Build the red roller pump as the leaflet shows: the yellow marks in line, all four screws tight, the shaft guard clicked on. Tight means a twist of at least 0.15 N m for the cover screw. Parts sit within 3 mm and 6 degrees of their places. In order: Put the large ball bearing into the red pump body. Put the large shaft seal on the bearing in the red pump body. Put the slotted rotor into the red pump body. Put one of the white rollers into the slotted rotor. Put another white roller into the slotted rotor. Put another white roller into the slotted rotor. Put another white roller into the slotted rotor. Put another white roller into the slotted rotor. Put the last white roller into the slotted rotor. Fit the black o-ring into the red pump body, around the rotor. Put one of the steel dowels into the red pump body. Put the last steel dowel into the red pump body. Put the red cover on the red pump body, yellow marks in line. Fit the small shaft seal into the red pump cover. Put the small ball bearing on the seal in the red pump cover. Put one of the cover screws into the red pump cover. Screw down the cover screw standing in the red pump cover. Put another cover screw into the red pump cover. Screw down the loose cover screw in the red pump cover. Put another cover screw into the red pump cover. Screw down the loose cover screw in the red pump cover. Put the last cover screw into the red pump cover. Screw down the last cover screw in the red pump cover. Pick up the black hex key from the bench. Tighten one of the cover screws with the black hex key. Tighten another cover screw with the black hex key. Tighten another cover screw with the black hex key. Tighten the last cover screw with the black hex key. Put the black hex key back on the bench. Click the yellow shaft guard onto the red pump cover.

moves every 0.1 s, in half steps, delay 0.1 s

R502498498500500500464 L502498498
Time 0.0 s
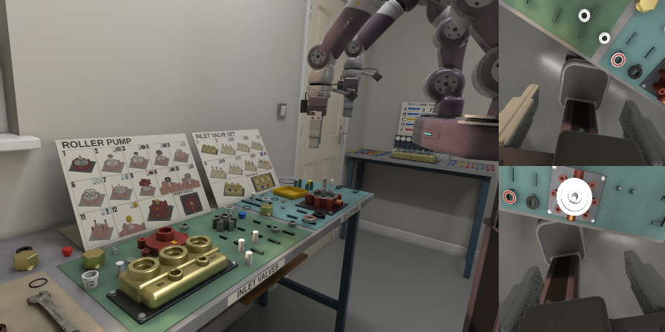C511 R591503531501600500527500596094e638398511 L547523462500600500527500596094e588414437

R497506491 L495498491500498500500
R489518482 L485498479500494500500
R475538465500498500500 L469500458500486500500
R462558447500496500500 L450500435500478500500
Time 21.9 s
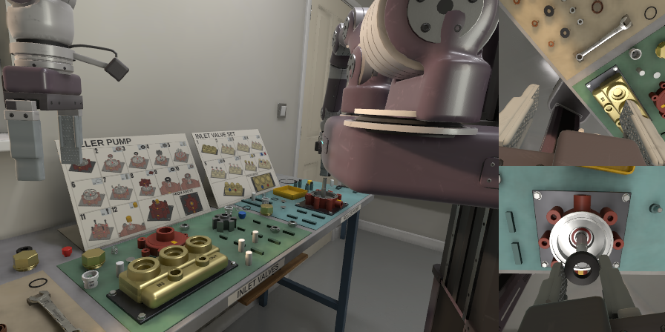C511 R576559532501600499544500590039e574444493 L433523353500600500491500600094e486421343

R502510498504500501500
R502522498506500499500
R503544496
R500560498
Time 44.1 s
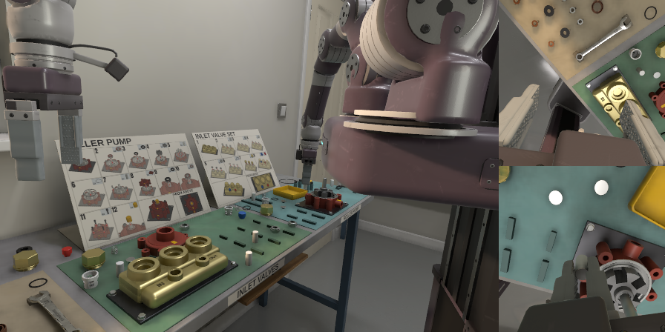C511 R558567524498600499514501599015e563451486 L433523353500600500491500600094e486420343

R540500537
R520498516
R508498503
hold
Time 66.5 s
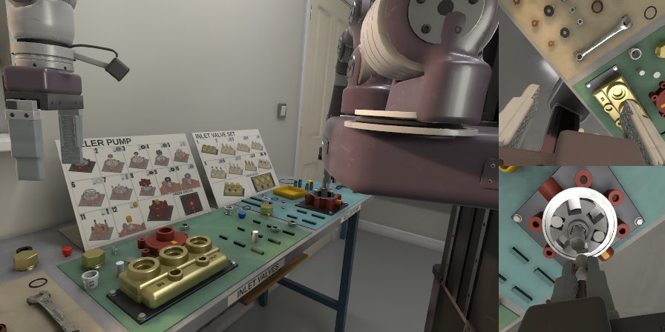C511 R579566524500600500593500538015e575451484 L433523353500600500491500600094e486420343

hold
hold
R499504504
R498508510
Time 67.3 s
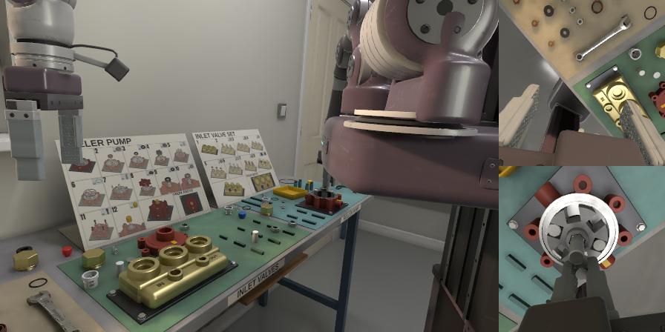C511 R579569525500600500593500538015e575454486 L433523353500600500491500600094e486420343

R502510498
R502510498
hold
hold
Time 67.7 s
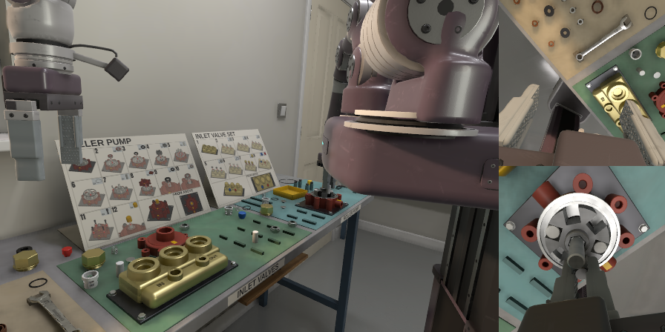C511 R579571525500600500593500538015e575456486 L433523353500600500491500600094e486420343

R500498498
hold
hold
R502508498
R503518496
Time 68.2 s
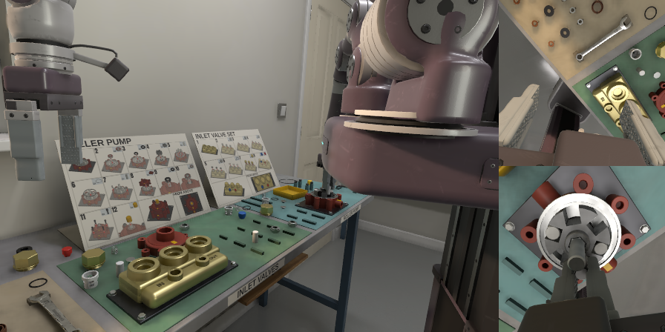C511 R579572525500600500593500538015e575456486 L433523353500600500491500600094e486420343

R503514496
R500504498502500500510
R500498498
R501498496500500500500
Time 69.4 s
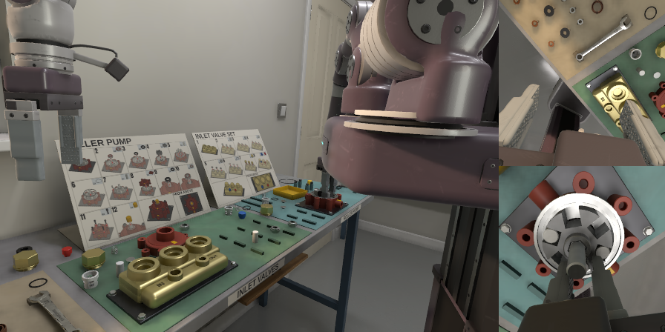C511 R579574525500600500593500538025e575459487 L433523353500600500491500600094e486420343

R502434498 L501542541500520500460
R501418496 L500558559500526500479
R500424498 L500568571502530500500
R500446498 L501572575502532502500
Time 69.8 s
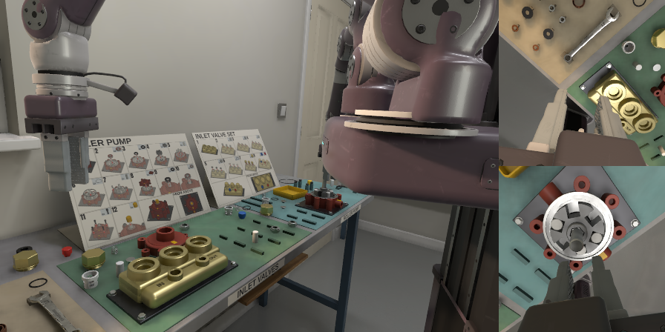C511 R579560525501600501593499538025e575449484 L433533364501600499506501600034e482425349

R501474496 L503572578502534502500
R502490498 L503572580502534500500
L501572579502534500500
L501572575502534502500
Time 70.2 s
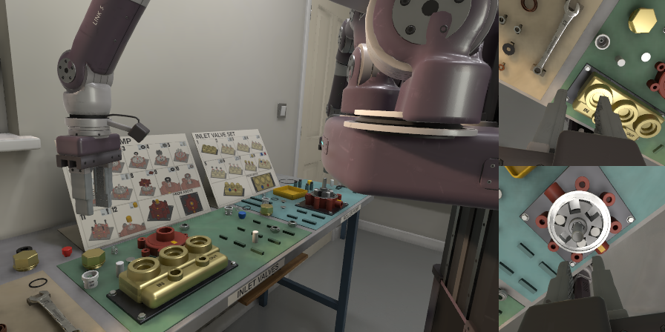C511 R579556525500600500593499538025e575444482 L434548380501600499529500596034e478438360

L501568567502534502500
L500564559502534502500
L500568547502530500500
L502574535502524500500
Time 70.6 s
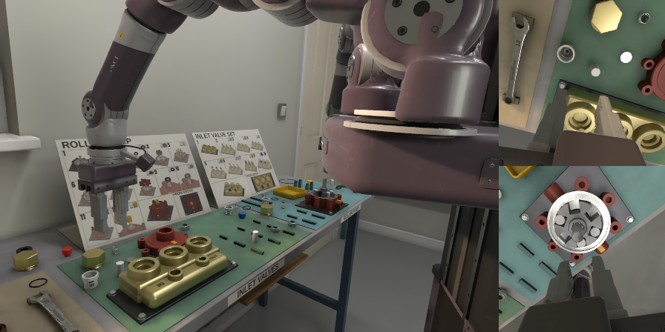C511 R579556525500600500593500538025e575444482 L434563394500600499552501586034e476452369

L501564520502518502500
L501544508502512502500
L500522500502506502500
hold
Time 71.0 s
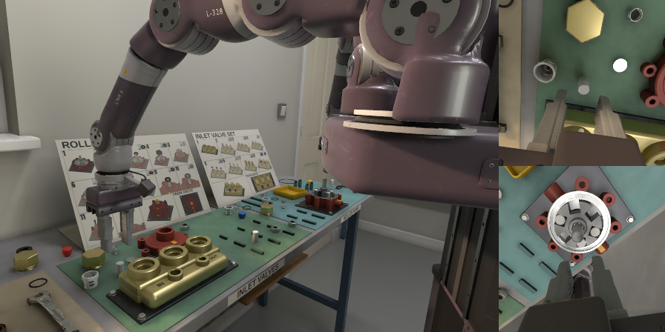C511 R579556525500600500593500538025e575444482 L434574398500600499561500579034e475465373

hold
hold
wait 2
L501498496
L499498494
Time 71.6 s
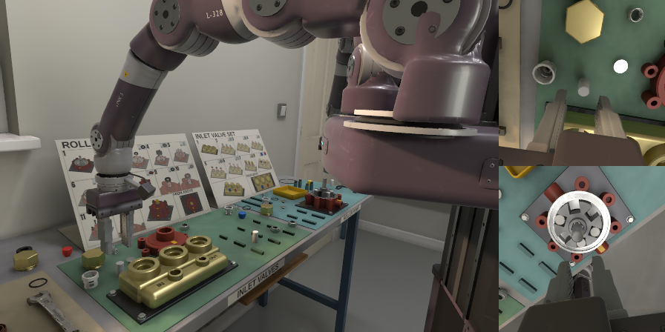C511 R579556525500600500593500538025e575444482 L434575398500600500561500579034e475466373

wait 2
L502498498
hold
L504504499
L506516499
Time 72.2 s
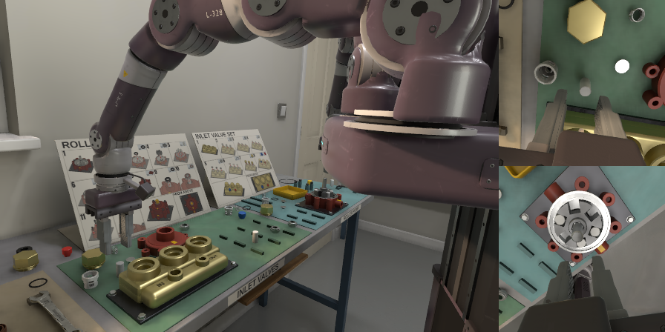C511 R579556525500600500593500538025e575444482 L434575397500600500561500579034e475466373

L508528501
L508538501
L506540499
L504534499
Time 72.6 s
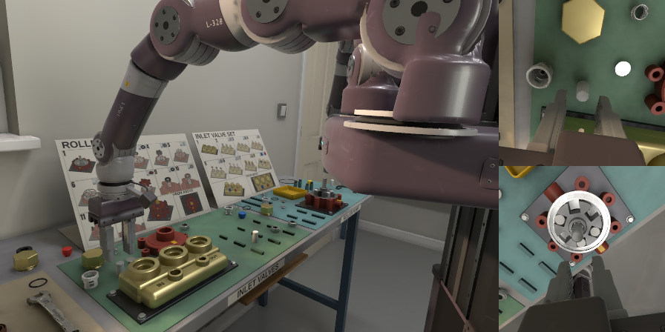C511 R579556525500600500593500538025e575444482 L435581398500600499561500579034e475471374

L502520498
L502508498
hold
hold
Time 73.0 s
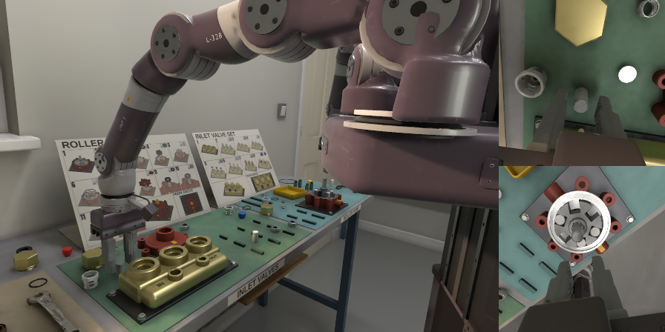C511 R579556525500600500593500538025e575444482 L436586398500600500561500579034e475476374

L500498498500502500466
hold
hold
hold
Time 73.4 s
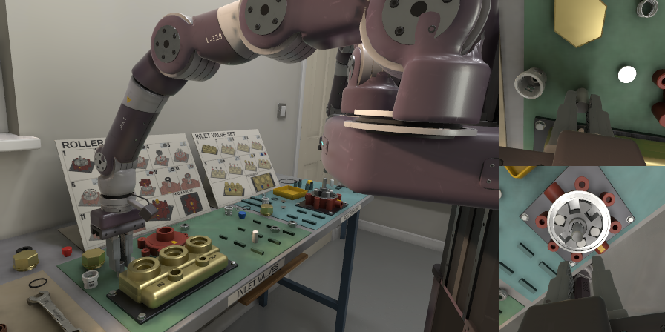C511 R579556525500600500593500538025e575444482 L436586398500600499562500578014e475476374

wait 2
L503482496
L503460496
L500430498
L502414498
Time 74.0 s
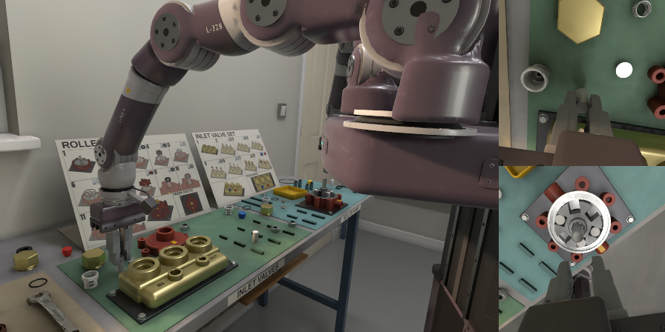C511 R579556525500600500593500538025e575444482 L436581398499600500562501578014e475472374

L502422498
L503446496
L501472496
hold
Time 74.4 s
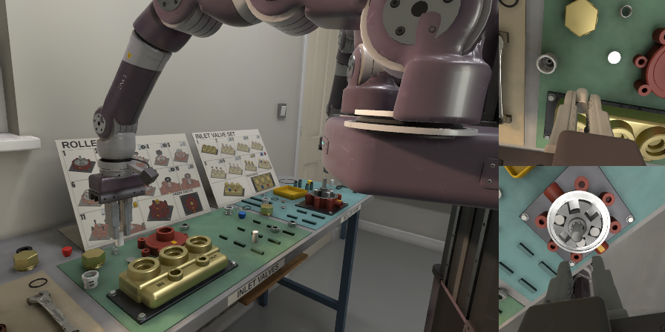C511 R579556525500600500593500538025e575444482 L436567398500600500562501578014e477459373

hold
hold
L502498498
B498496500
B496490500
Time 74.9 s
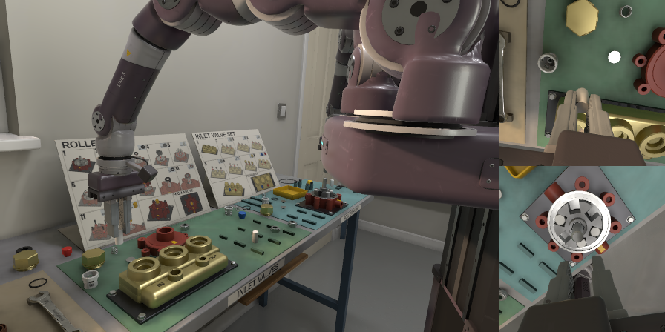C511 R579556525500600500593500538025e575444482 L436567398500600499562500578014e477458373

B493483500
B489476500
B486468500
B483461500
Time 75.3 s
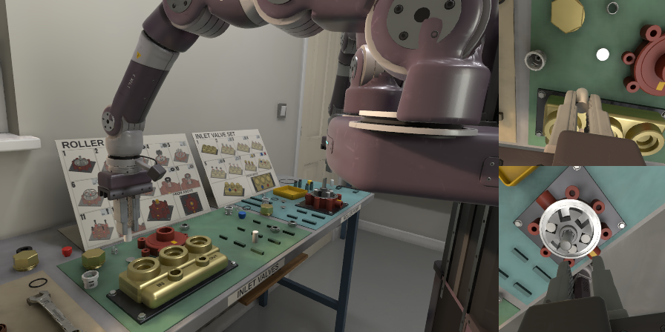C511 R583555530501600500593499538025e579444487 L440567403500600500562500578014e481458378

B480455500
B478450500
B476445500
B474441500
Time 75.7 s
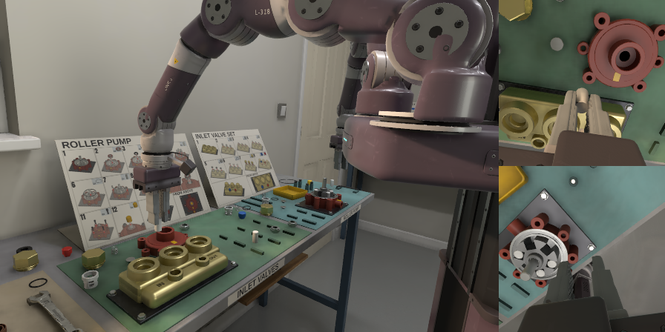C511 R594555543501600500593499538025e592444502 L451567416500600500562500578014e494458394

B472438500
B472435500
B471433500
B470432501
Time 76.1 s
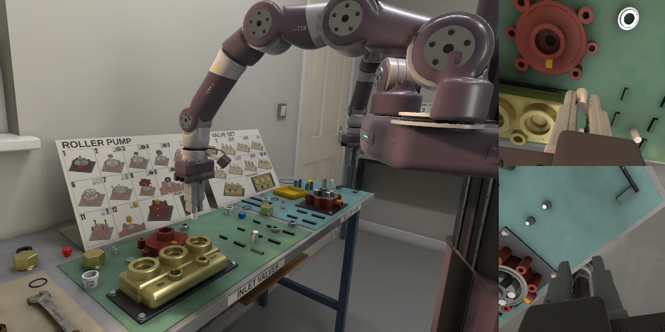C511 R614556567500600500593500538025e610444524 L470566440500600500562500578014e511458415

B470432501
B470432500
B471434500
B472437500
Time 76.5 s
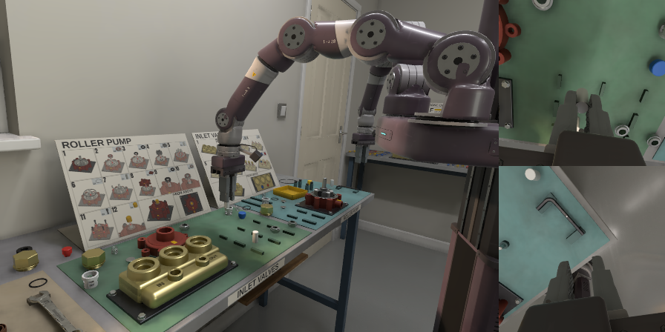C511 R633556591500600500593500538025e629444548 L490566464500600499562501578014e531458439

B473440500
B475443500
B477448500
B480453500
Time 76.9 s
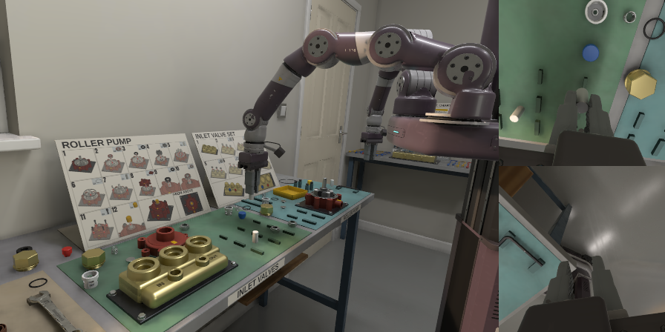C511 R651556613500600500593500538025e647444569 L508566485500600499562501579014e549458460

B482459500
B485465500
B487472500
B491479500
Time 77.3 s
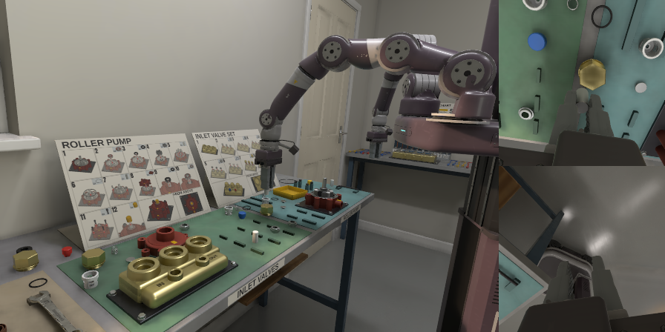C511 R662556627500600500593500538025e659443584 L519566499500600499562501578014e561458475

B494487500
hold
hold
hold
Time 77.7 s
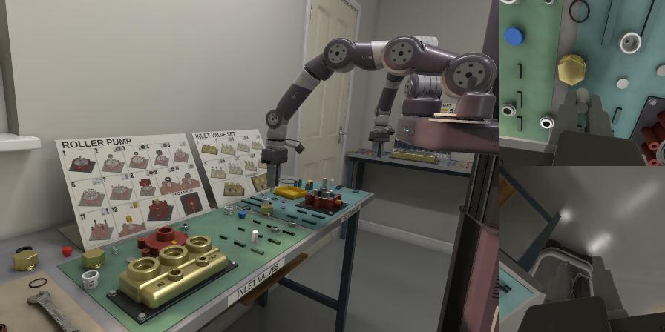C511 R668556633500600500593500538025e663443589 L524566506500600499562501579014e565458480

hold
hold
hold
hold
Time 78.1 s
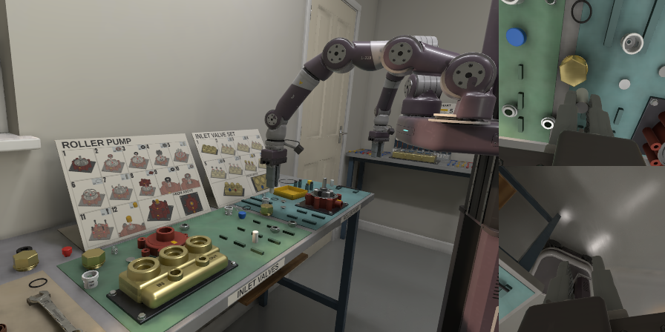C511 R667555633501600500593499538025e663444589 L524567505500600500562500579014e565458480

hold
hold
L510498512500504500500
L521494532500508500500
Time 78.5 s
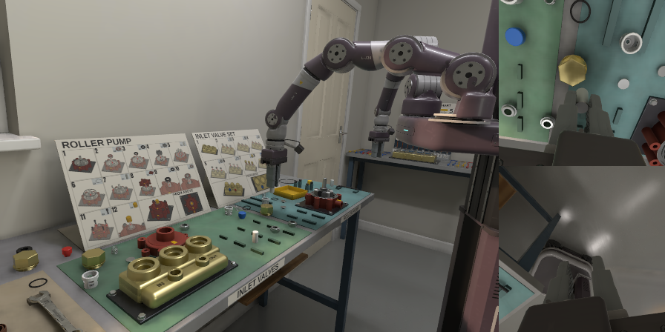C511 R667556633500600500593500538025e663444589 L524567505500600499562501578014e565458480

L538492561500514500500
L551490582500520500500
L564490590500524500500
L572490587502526500500
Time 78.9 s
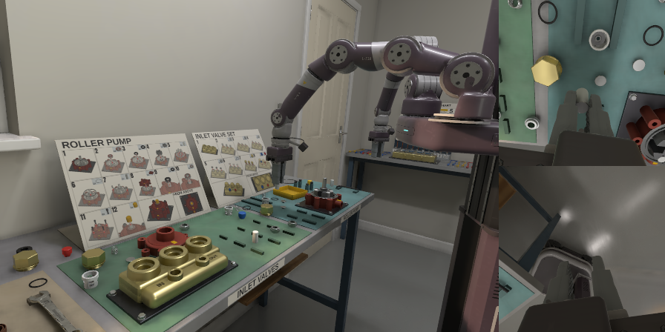C511 R667556633500600500593500538025e663444589 L530566515500600499568501574014e570458488

L586490577502526498500
L597490565500526498500
L603490550500526500500
L609492539500526500500
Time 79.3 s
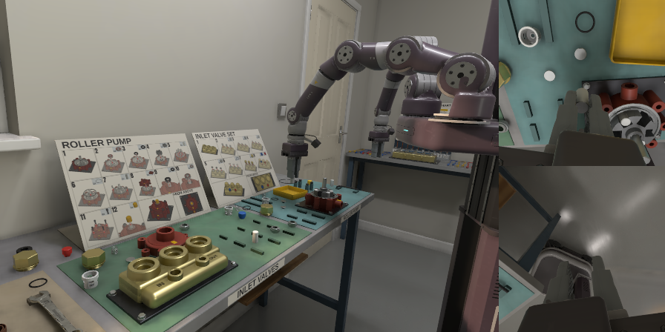C511 R667556633501600500593500538025e663444589 L548564534499600499581501558014e580455498

L608492532500526498500
L597498527500524498500
L566512515500518498500
L535524506500512498500
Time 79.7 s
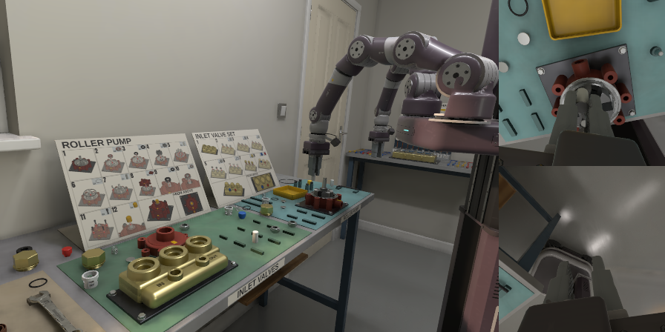C511 R667556633500600500593500538025e663444589 L568563540499600499590502544014e592449505

L512520500
hold
hold
hold
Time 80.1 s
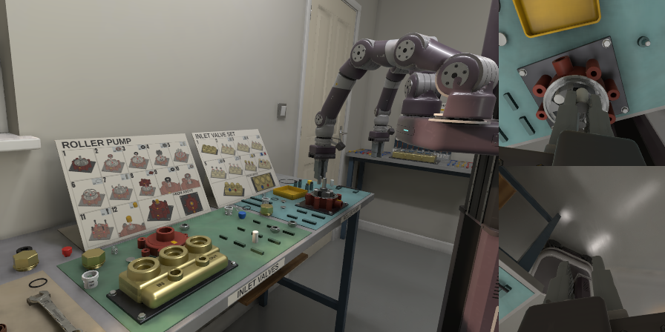C511 R667556633500600500593500538025e663443589 L574566542499600499593501537014e594452507

R502498498 L502506486
L504514476500502500500
L503514480
L499508492
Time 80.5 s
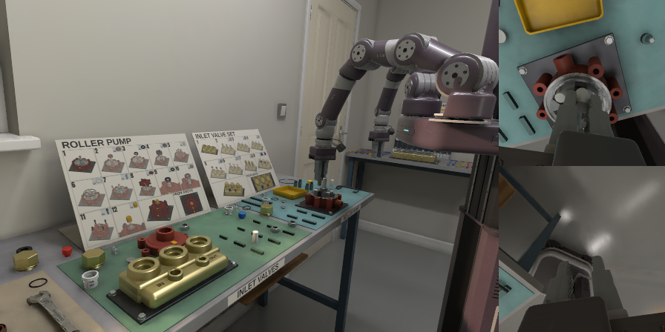C511 R667556633500600500593500538025e663444589 L575568540500600499593501537014e594452506

L501506496
L500508498
L502510498
L500510498
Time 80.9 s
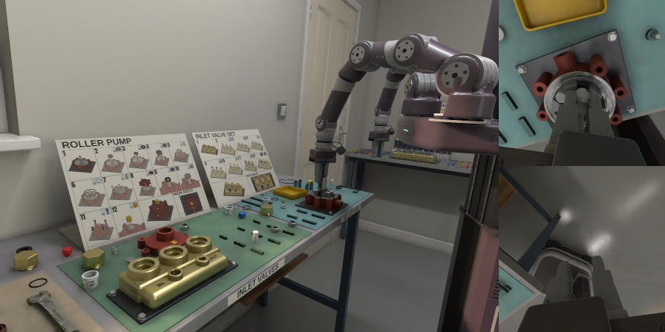C511 R667556633500600500593500538025e663444589 L574570539500600499593501536014e593454506

hold
hold
hold
L502510498
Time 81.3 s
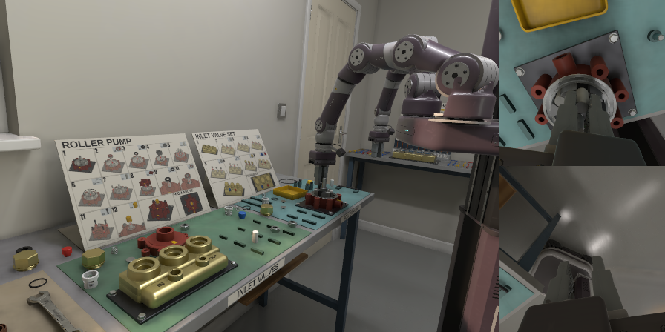C511 R667556633500600500593500538025e663444589 L574572539500600499593501536014e593455507

L502520498
L500518498
L500506498500500500510
hold
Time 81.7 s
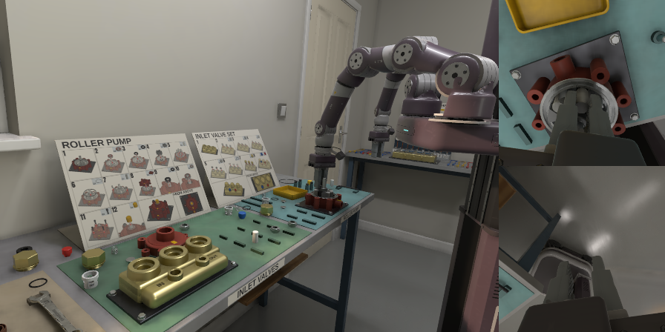C511 R667556633500600500593500538025e663444589 L574575539500600499593501536014e593458507

hold
hold
hold
hold
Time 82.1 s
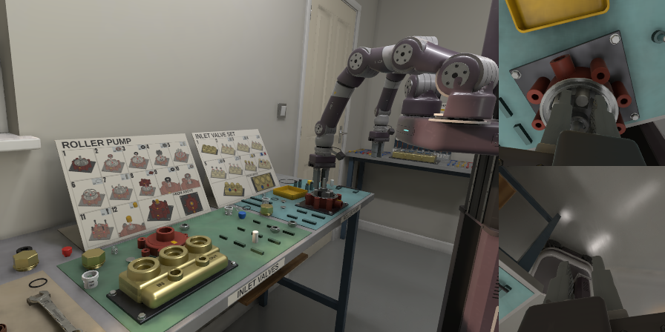C511 R667556633500600500593500538025e663444589 L574575539500600499593501536024e593458507

L500482498
L500462498
L501430496
L499408492500500500510
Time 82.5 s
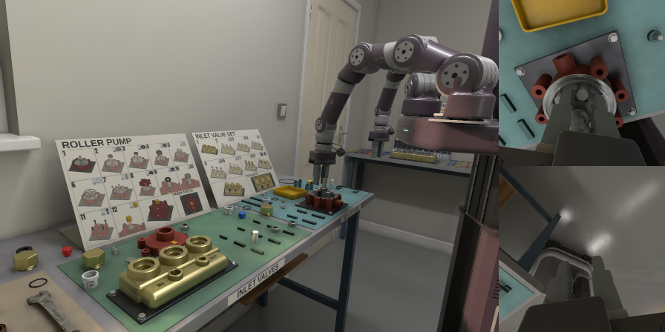C511 R667556633500600500593500538025e663444589 L574570539500600499593501536024e593455507

L488404476
L472418453500500500500
L455456430
L444494413
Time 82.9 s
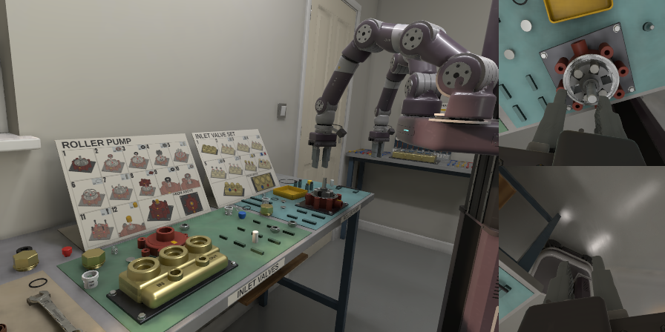C511 R668556633500600500593500538025e663444589 L571553535499600500593501536034e594439500

L439518405
L437524406
L439526405
L439526405
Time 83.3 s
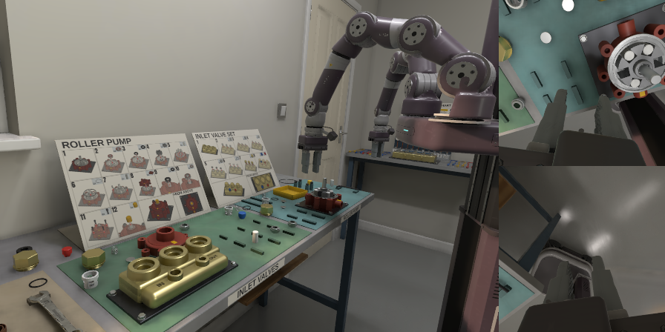C511 R667556633500600500593500538025e663444589 L557555515500600500593500536034e584437490

L439526406
L439526406
L439526405
L439526405
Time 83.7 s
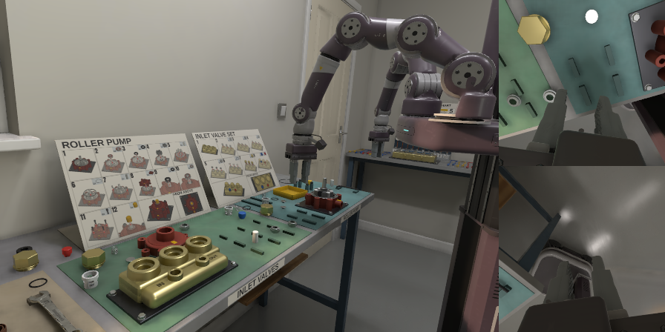C511 R667556633500600500593500538025e663444589 L545560499500600500593500536034e573441480

L437526404
L437524404500500500500
L439526406
L439526406
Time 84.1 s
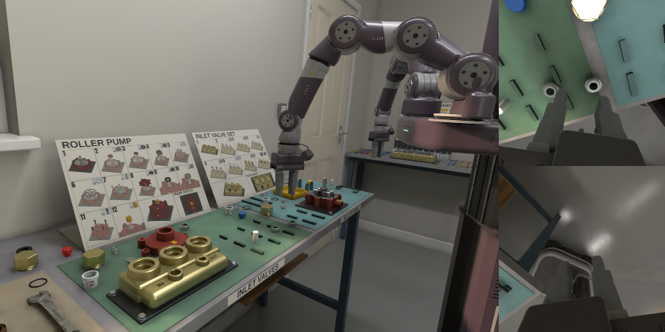C511 R667556633500600500593500538025e663444589 L530566477501600500593499536034e564447467

L439526405
L439524405
L441526407
L442524413
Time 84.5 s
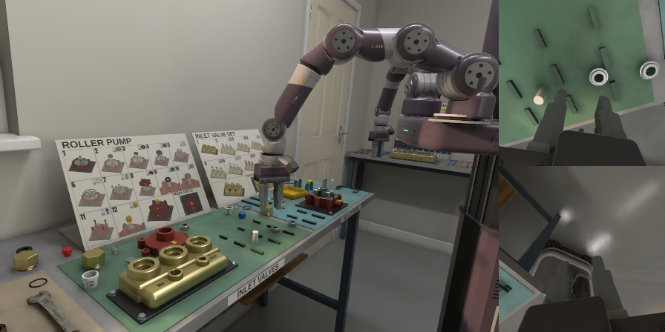C511 R667556633500600500593500538025e663444589 L517572459501600500593499536034e557456453

L457518432
L471512455
L486504477
L497500491500500502500
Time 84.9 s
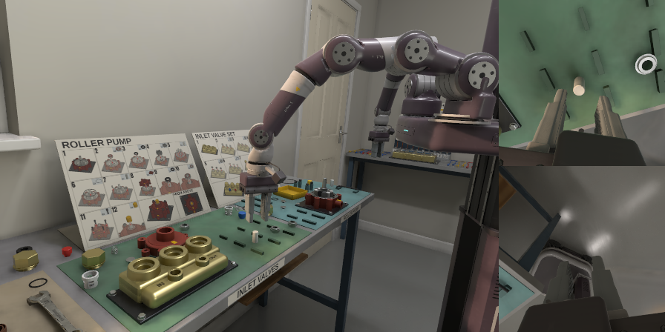C511 R667556633500600500593500538025e663444589 L509576447501600500593499536034e554464444

hold
hold
L500512498
L502524498
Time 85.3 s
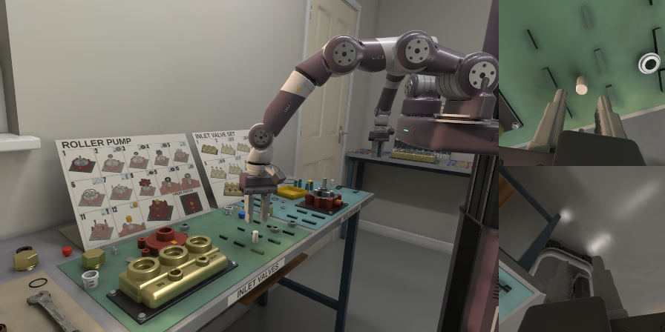C511 R667556633500600500593500538025e663444589 L509575446500600500593500536034e554465444

L503534496500498500500
L503538496
L502536498
L502526498
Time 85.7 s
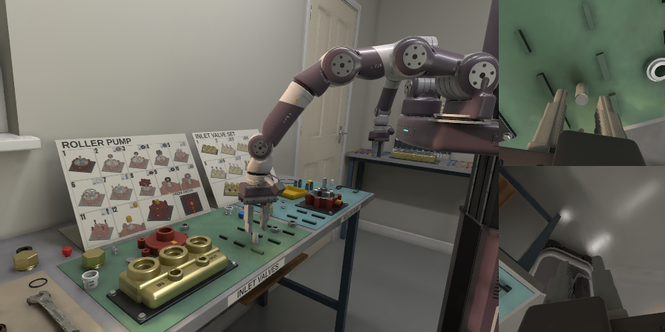C511 R667556633500600500593500538025e663444589 L509583446501600500593500537034e554471444

L500512498
hold
hold
hold
L502500498502500500466
